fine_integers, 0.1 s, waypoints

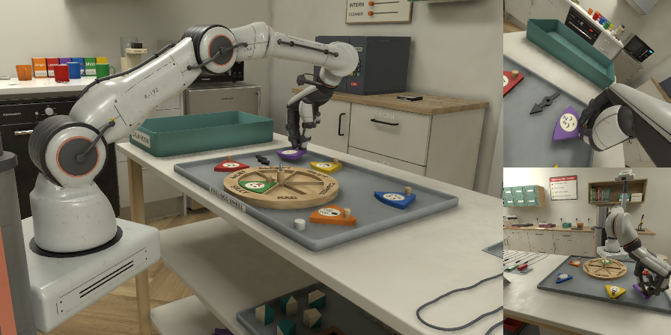R 767 -186 57, -1 0 -100, 56 83 0, 4, tips 22 52 176, 34 78 178, 9 77 178, -14 57 91, -30 56 82. Base. Camera -505 -677 366, 85 44 -28, 46 -89 1
76689,-18645,5653,-9163,-29990,-11,390,2158,5236,17633,3357,7794,17800,885,7718,17806,-1386,5719,9070,-3008,5610,8188,0,0,0

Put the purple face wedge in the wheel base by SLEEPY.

73716,-19144,7788,-12442,-28903,-219,0,2170,5694,17490,3353,7584,17698,875,7469,17700,-1378,5769,8553,-2959,5702,7860,6,27,1
